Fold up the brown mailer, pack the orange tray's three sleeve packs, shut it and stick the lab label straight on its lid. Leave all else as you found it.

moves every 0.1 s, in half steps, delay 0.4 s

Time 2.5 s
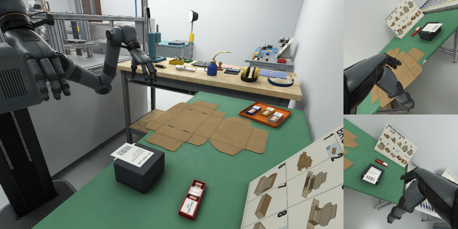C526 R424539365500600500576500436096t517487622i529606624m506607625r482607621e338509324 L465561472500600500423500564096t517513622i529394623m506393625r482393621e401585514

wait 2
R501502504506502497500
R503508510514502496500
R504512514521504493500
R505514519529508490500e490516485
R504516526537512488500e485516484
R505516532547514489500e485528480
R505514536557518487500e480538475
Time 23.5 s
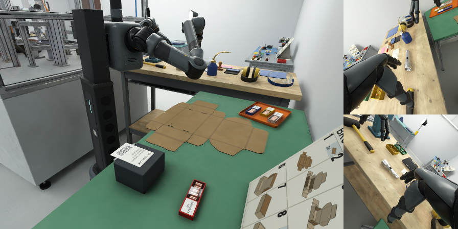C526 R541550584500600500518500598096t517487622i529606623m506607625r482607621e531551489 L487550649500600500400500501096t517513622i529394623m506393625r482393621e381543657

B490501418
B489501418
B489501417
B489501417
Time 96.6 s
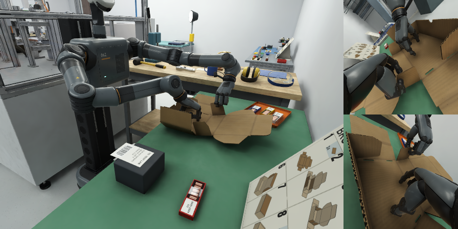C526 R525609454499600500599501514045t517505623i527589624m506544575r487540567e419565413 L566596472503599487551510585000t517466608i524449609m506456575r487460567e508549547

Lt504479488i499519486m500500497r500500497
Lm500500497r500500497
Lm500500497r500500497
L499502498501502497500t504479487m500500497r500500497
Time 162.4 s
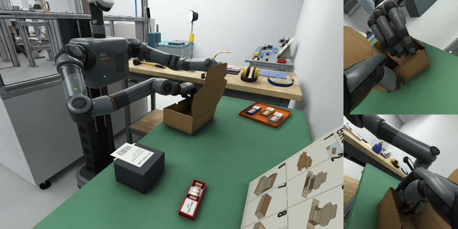C526 R528593486544584532568445549000t518544622i524557626m506550625r487547621e413579418 L546604481500600500558500582003t516461622i525442624m506441624r486441620e508561567

R483448479497502504500m500499499 L500488500t500502500i500499500m500499500r500498500
R467460454495504507500t500502499i500496498m500501499r500503500 L500462500t500502500i500498500m500498500r500497500
R451472431494506510500t500498500i500499499m500503500r500503500 L500434500t500507500i500495500m500494500r500494500
R439484416493506512500t500491501i501505500m500508501r499508500 L500414500t500513501i501490500m500490500r499491500
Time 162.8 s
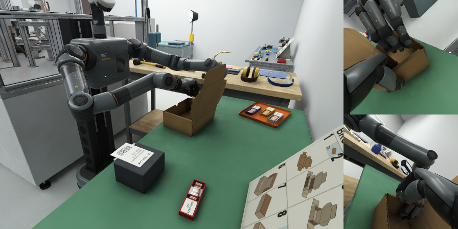C526 R529585486542585531569448550000t517543622i524554625m506550624r487549621e415576417 L547604481500600500558500581007t516463622i525440624m506439624r486439620e508561567

R433492408492506515500t500494501i500502500m500505501r500504500 L498406501t500511501i501492500m500493500r499494501
R434496405492508515500t500491501i501507500m500508500r499507500 L501416511500496500500e507464510
R435496407492508515500t500497500i500502500m500502500r500502500 L504438527498488501500i500500501e505472533
R435496407492508515500t500494500i501506500m500506500r499506500 L509458560493476503500
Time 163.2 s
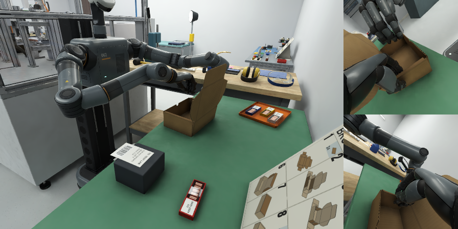C526 R520577474538589526574454549000t517542623i524554625m506553624r487553621e409568410 L547594481500600500558500582016t516468622i525436624m506435624r486435620e509558567

R436496409490506516500t500498500i500502500m500502500r500502500 L516472592489464505500t501500500i500501500m500501500
R435496407490506516500t500494500i501506500m500506500r499506500 L519482617489456505500
R434496405492508515500t500498500i500502500m500502500r500502500 L517492623489454505500m500499500
R433496404492508515500t500495500i500505500m500505500r500505500 L513496605489458505500t500499500m500500501
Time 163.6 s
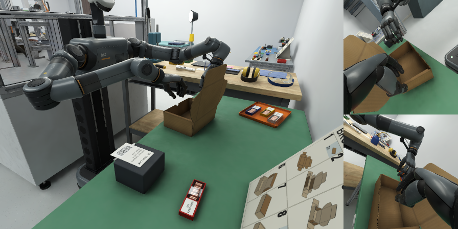C526 R505576452530594518581465547010t517534624i525560625m506560625r486560621e391557402 L547577485500600499553501585030t516477623i526430625m506430624r485430621e511550570

R435496403492508515500t500498500i500502500m500502500r500502500 L511498582491466504500
R446498415494508514500t500495500i500504500m500504500r500504500 L506500544495482503500m500501500
R457498434494506512500i500503500e468456511 L504502513
R476500460
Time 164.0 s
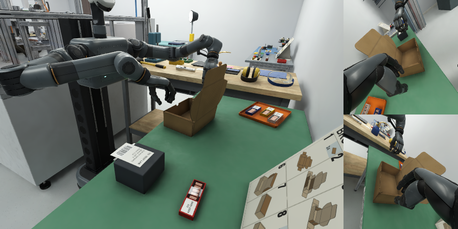C526 R490575432521597511587477544019t517529624i525564625m506565625r486565621e374546401 L551573510499599489522511597030t517477623i526430624m506430624r485430621e505552597

R493500486497500504500r500501500
L500500500
hold
hold
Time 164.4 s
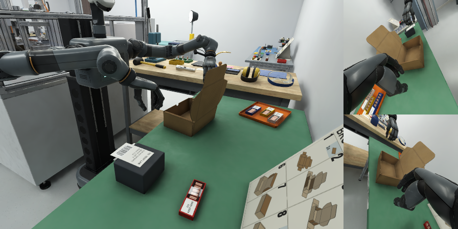C526 R479574415513599505590486540028t517525624i525569625m506569625r485569621e363535403 L552573518499599486510515598029t517476623i526430624m506431625r485430621e498550610

hold
R500496500 L500496500
R500484500e500482500 L500484500e500478500
R500468500e498464501 L500468500e500460500
R498456501e500452500 L498454501e500452500
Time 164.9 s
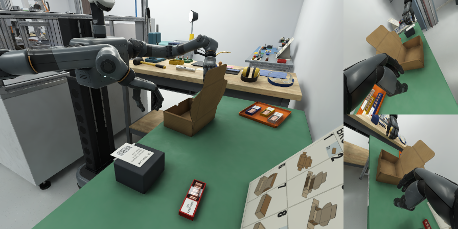C526 R478574415512599505590487541029t517524624i526569625m506569625r485569621e363534404 L552573518499599486510514598029t517476623i526430624m506431624r485430621e498550609

R498450501e500452500 L498448501e502452499
R500444500e500454500 L500444500e502452499
R500450500e500456500 L500450500e502454499
R500458500e500460500 L500460500e500458500
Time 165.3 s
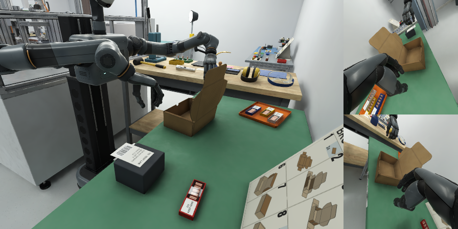C526 R479569415512599505590487541029t517524624i526569625m506569625r485569621e363530404 L552568518499599486510514598029t517476623i526430624m506431624r485430621e498546609

R500470500e500462500 L500472500e500462500
R500488500e500476500 L500488500e498480501
Re500492500
L500500500
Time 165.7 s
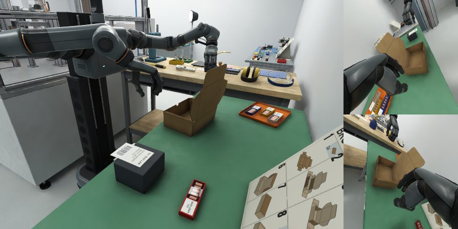C526 R478557415512599505590487541029t517524624i526569625m506569625r485569621e363520404 L552556518499599486510514598029t517476623i526430624m506431624r485430621e498535609

hold
hold
hold
B506500500
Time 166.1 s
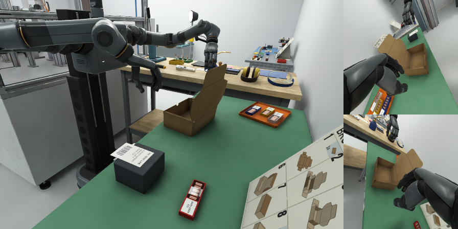C526 R478555415512599505590487541029t517524624i526569625m506569625r485569621e363514404 L552554518499599486510514598029t517476623i526430624m506431624r485430621e498530609

B518500500
B531500500
B542500500
B551500500
B557500500
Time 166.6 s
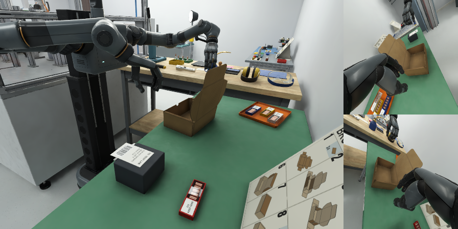C526 R479554415512599505590487541029t517524624i526569625m506569625r485569621e364514403 L552553518499599486510514598029t517476623i526430624m506431624r485430621e499530609

B561500500
R498498501 B561500500
B557500500
B551500500
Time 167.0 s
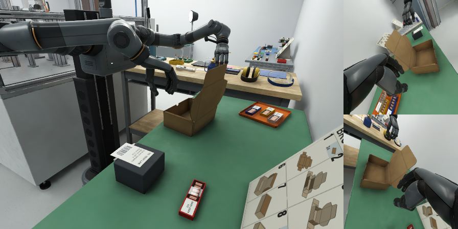C526 R492555407512599505590487541029t517524624i526569625m506569625r485569621e379514395 L565553511499599486510514598029t517476623i526430624m506431624r485430621e514530601

B542500500
B531500500
B519500500
hold
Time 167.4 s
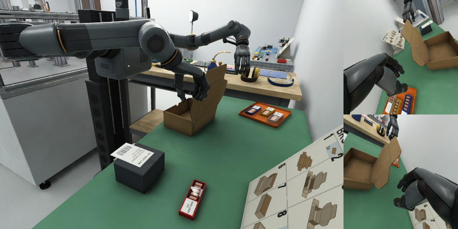C526 R518555393512599505590487541029t517524624i526569625m506569625r485569621e402514382 L592554496499599486510514598029t517476623i526430624m506431624r485430621e537530588

hold
hold
hold
hold
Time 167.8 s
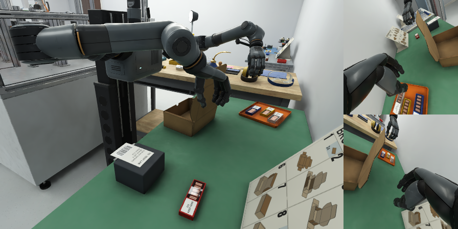C526 R531555386511599505590488541029t517524624i526569625m506569625r485569621e415514375 L604554489498599486510514598029t517476623i526430624m506431624r485430621e550530581

hold
E512501
E534503
E553504
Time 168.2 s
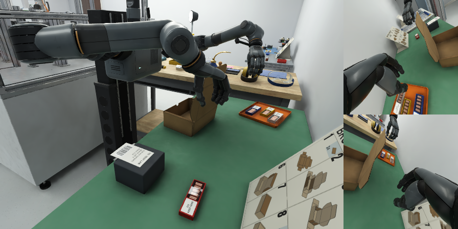C526 R530554387512599505590487541029t517524624i526569625m506569625r485569621e415514375 L603553490499599486510514598029t517476623i526430624m506431624r485430621e550530581

E555504
E538502
hold
hold
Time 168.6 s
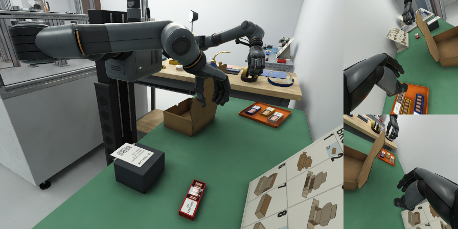C526 R530555386512599505590487541029t517524624i526569625m506569625r485569621e415514375 L604554489499599486510514598029t517476623i526430624m506431624r485430621e550530581

hold
hold
hold
hold
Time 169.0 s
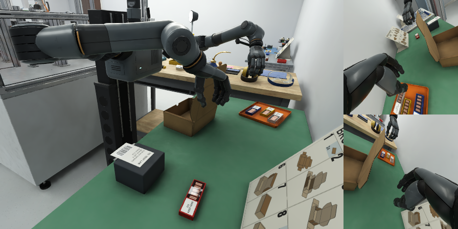C526 R530555386512599505590487541029t517524624i526569625m506569625r485569621e415514375 L604554489499599486510514598029t517476623i526430624m506431624r485430621e550530581

L513522501502486502500t500502500i500498500m500498500r500499500
L529548502504470501500t500504500i500497500m500496500r500497500
L540568504507458503500t500505500i500496500m500495500r500496500
L546580505509450502500t500503500m500497500
L544586505509448502500t500505500i500495500m500496500r500495500
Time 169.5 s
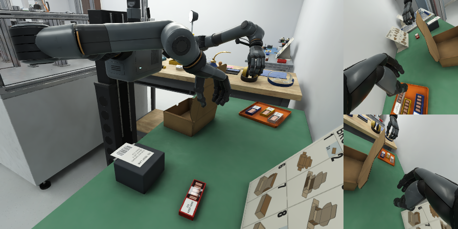C526 R530555386512599505590487541029t517524624i526569625m506569625r485569621e415514375 L604554489499599486509514599029t517476623i526430624m506431624r485430621e550530581

L538590504509448502500t500503500i500497500m500498500r500497500
L531590502508446500500t500504500i500497500m500497500r500497500
L525588501508446500500
L514580499506454501500
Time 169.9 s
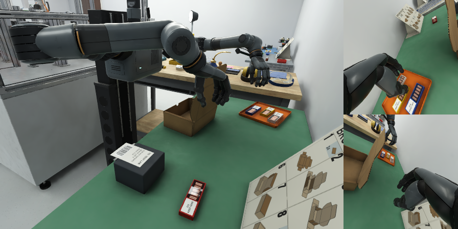C526 R530555386512599505590487541029t517524624i526569625m506569625r485569621e415514375 L613570490500600492476508597038t517480623i526426625m506426625r485426621e549533582

L504564497506464501500
L498536498504478499500
L498512500
hold
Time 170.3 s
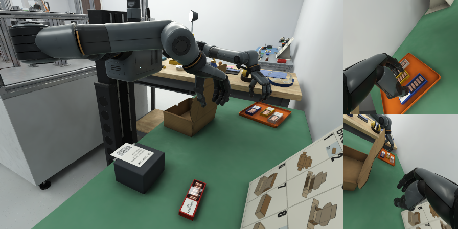C526 R530555386512599505590487541029t517524624i526569625m506569625r485569621e415514375 L620589491500600498440501580045t517484623i526423625m506423625r485423621e548539581

L500500500
L500502500
L502520502
L505538505
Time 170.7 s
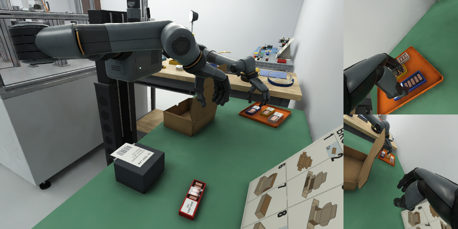C526 R530555386512599505590487541029t517524624i526569625m506569625r485569621e415514375 L620596491500600500430500571046t517485623i526423625m506422625r485422621e547544579

L505540503
L502534502
L502524498
L504516497
L503516495
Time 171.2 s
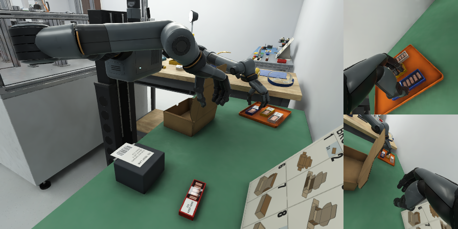C526 R530555386512599505590487541029t517524624i526569625m506569625r485569621e415514375 L621600492500600500430500571046t517485623i526423625m506422625r485422621e547545579

L503518495i500503500m500501501r500503500
L504516497i500505500m500503501r500505500
Li500504500m500503501r500505500
L502514498i500504500m500502501r500506500
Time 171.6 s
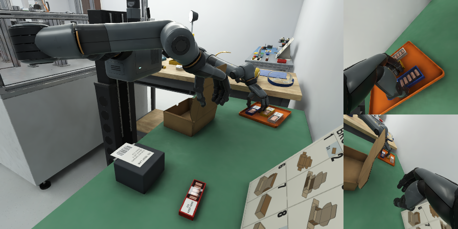C526 R530554386512599505590487541029t517524624i526569625m506569625r485569621e415514375 L621605492501600500430501571046t517486623i526423625m506425624r485422621e547548577

L500514500i500504500m500497501r500505500
Li500504500
Lt501493500i500501500m500498501r500504500
Lt501489499i500502499m500500501
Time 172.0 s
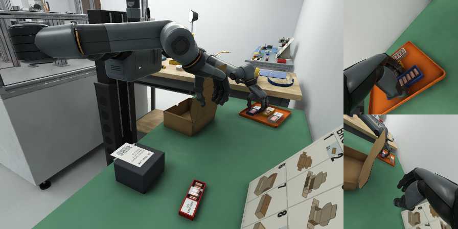C526 R530555386512599505590487541029t517524624i526569625m506569625r485569621e415514375 L622605491502600499430502571040t517486623i526427624m506431623r485427621e547549577

Lt501485499i500504499m500501501
Lt501486498r500503499
Lt501485498i500506499m500503500
hold
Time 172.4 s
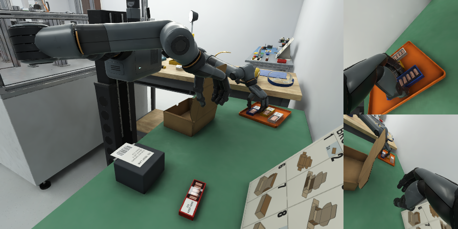C526 R530555386512599505590487541029t517524624i526569625m506569625r485569621e415514375 L622605491502600499430502571038t517486623i526431625m506432623r486432621e547549577

L500512500
L500504500
L500494500
L500476500
L500456500
L500440500t500486498m500505499e509468506
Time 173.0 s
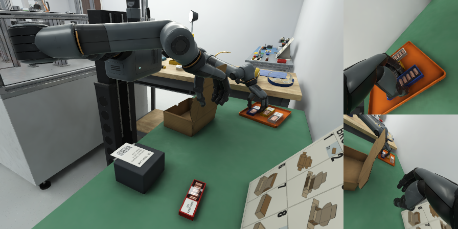C526 R530555386512599505590487541029t517524624i526569625m506569625r485569621e415514375 L622605491502600499430502571035t517484624i525432624m506433623r486433621e547549577

L500438502
L500458500
hold
hold
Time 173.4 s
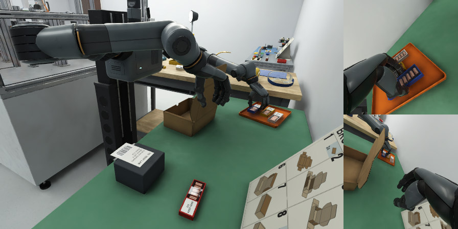C526 R530555386512599505590487541029t517524624i526569625m506569625r485569621e415514375 L622601491500600500430500571035t517483624i525431624m506432624r486434621e547546578

hold
L495478503495516507500
L487458505492534512500
L462454512490546512500
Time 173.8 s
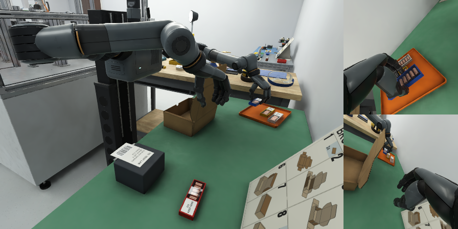C526 R530555386512599505590487541029t517524624i526569625m506569625r485569621e415514375 L622592491500600500430500571035t517483624i525431624m506432625r486434621e548542579

L431464521489552517500
L410474527492552518500
L398482529492552518500m500506498r500501500
L392488531493554518500
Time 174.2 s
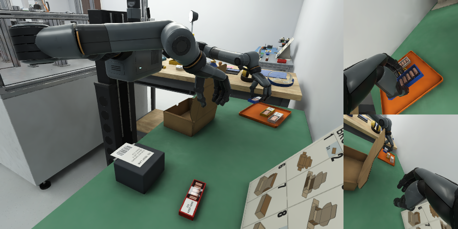C526 R530555386512599505590487541029t517524624i526569625m506569625r485569621e415514375 L620588491496600497439499579035t517483624i525431624m506432625r486434621e549539579

L390490531494554520500
L388492530496552519500
L387494528495552517500
L393494514495548515500e487494515
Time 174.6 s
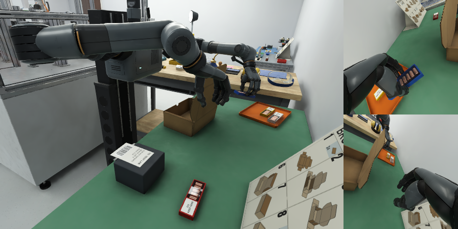C526 R530555386512599505590487541029t517524624i526569625m506569625r485569621e415514375 L602582496483598495474500597035t516483624i525431624m506432625r486434621e545534587

L399494495494540511500
L406496471493532504500
L414500451491526498500
L420502429491520494500
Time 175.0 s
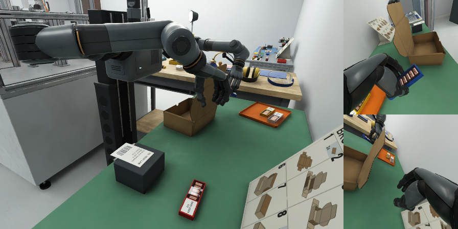C526 R530555386512599505590487541029t517524624i526569625m506569625r485569621e415514375 L577580503470595501513503599035t516483624i525431624m506432625r486435621e540533593

L425500414490514490500m500507497
L428500409487510488500e526534458
L429502406487510486500e529534451
L429502406487510486500e529540441
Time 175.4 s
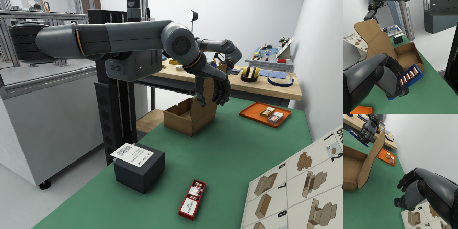C526 R530555386512599505590487541029t517524624i526569625m506569625r485569621e415514375 L556579497468595504538509592035t516483624i525431624m506432625r486435621e539534593

L429502406487510486500e529538433
L427502407487510486500e527538423
L430502410487510486500
L439502421487508488500
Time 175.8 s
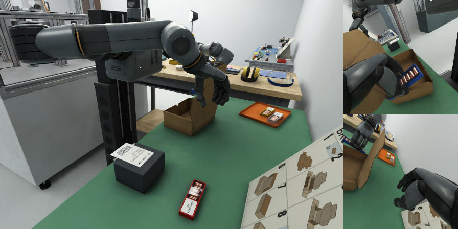C526 R530555386512599505590487541029t517524624i526569625m506569625r485569621e415514375 L541580477477597499548512587035t516483624i525431624m506432624r486435621e545542583

L452502436490506492500
L472500465495504495500
hold
hold
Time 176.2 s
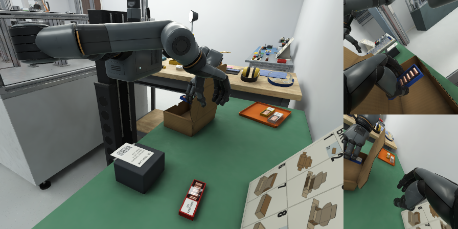C526 R530555386512599505590487541029t517524624i526569625m506569625r485569621e415514375 L525581456487599492556514581035t516483624i525431624m506432624r486435621e551551566

hold
L500500500498500500500
hold
L500516498
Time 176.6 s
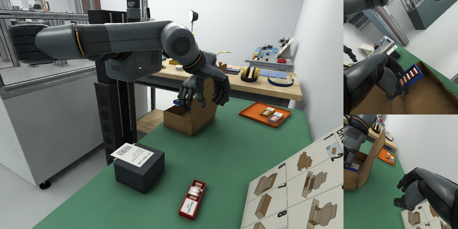C526 R530555386512599505590487541029t517524624i526569625m506569625r485569621e415514375 L519581447490599488560515579035t516483624i525431624m506432624r486435621e553554557

L497544496
L497566495
L497574496
L498572500t502486498r500500501
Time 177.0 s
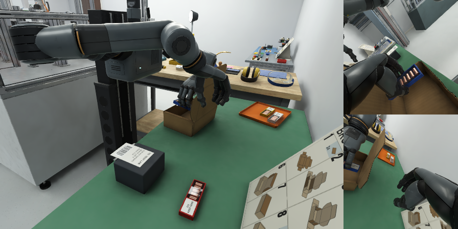C526 R530555386512599505590487541029t517524624i526569625m506569625r485569621e415514375 L519581447490599487560516579035t516483624i525431624m506432624r486435621e553554557

L498562502
L500548502
L500534500
L498520500t501493499i500503499m500503498
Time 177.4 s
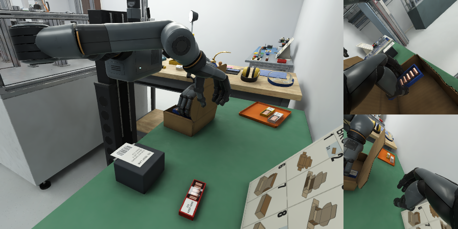C526 R530555386512599505590487541029t517524624i526569625m506569625r485569621e415514375 L518594446490599488560516579035t516483624i525431624m506432624r486435621e550559558

L500508500t500501500i500499500m500499500
Lt500503500m500498501r500499500
Lt500503500i500496500m500497501r500498500
Lt500503500i500496500m500496501r500497500
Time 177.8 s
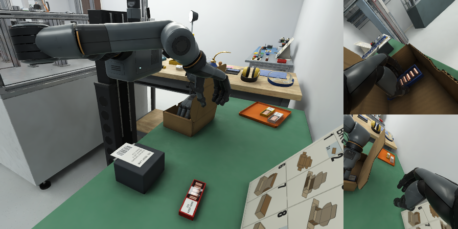C526 R530555386512599505590487541029t517524624i526569625m506569625r485569621e415514375 L518605446490599488560516579034t517483624i525432624m506433624r486435622e547563558

Lt500504500i500495500m500495501r500497500
Lt500503500i501492501m500488502r499492499
Lt500499500i501494501m500487502r499490499
Lm500488501
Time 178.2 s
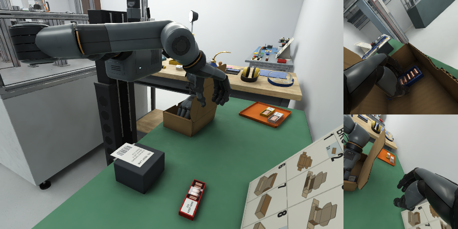C526 R530555386512599505590487541029t517524624i526569625m506569625r485569621e415514375 L518605446490599487560516578037t517485623i526430624m506433623r486433622e547563559

Lt500499500
hold
hold
hold
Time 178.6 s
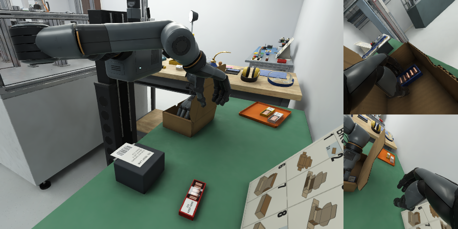C526 R530555386512599505590487541029t517524624i526569625m506569625r485569621e415514375 L519606447490599487560516579046t517485623i526423625m506422625r485424621e547563559

Lt499501501m500500501
Lt499502501
Lm500501501
Lm500502500
L500494500m500503499
L500482500m500503499
L502460500
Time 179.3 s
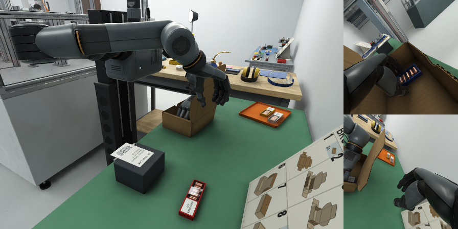C526 R530555386512599505590487541029t517524624i526569625m506569625r485569621e415514375 L518606447490599488560516579047t517484624i526422625m506418625r485422621e547563558

L500436500
L500418500t501502500i500498500m500498500r500498500
L500406500m500498500
L511424514502498502500
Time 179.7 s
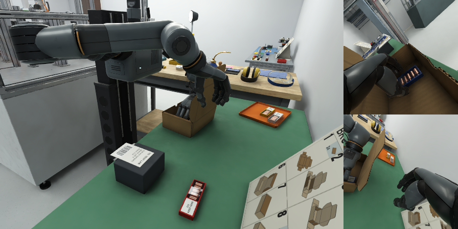C526 R530555386512599505590487541029t517524624i526569625m506569625r485569621e415514375 L518603446490599488560516579047t516485624i526422625m506421625r485422621e547562558

L531462541505496505500
L550488565508494511500
L565494585511494514500
L571494595513494514500
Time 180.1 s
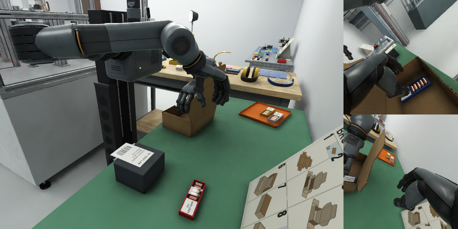C526 R530555386512599505590487541029t517524624i526569625m506569625r485569621e415514375 L519585447490599487560516579050t517486624i527421625m506420625r484420621e551557557

L573494597513492514500
L573494595513492514500
L573494595513492514500
L575496595513492514500
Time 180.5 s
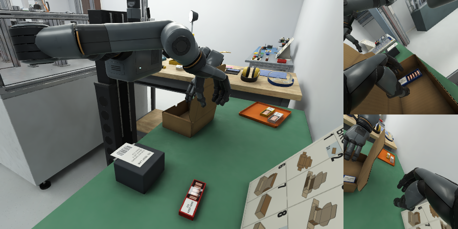C526 R530555386512599505590487541029t517524624i526569625m506569625r485569621e415514375 L530581462483598493555515582050t517487624i527420625m506420625r484420621e550550570

L575496595513492514500
L580496588513490514500
L584500570512484510500e495472513
L592504548511478504500
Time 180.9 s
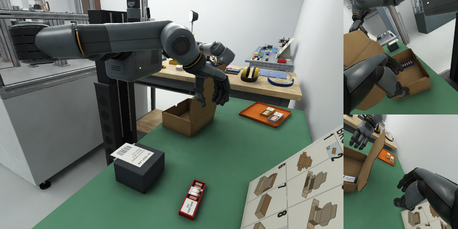C526 R530555386512599505590487541029t517524624i526569625m506569625r485569621e415514375 L545579484474597500548513587050t517487624i527420625m506420625r484420621e544540585

L599506524510472498500
L602510501507464492500
L609514483506458489500
L613516472507456486500
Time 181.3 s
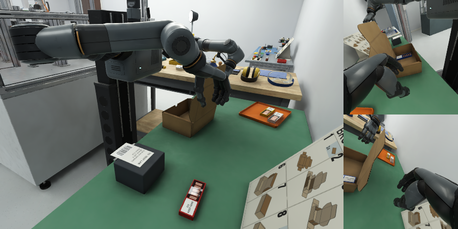C526 R530555386512599505590487541029t517524624i526569625m506569625r485569621e415514375 L563579501466594505538509592050t517487624i527420625m506420625r484420621e540533592

L614516470507454484500
L616516468505454485500e525508462
L614514468505454483500
L612514468505454483500
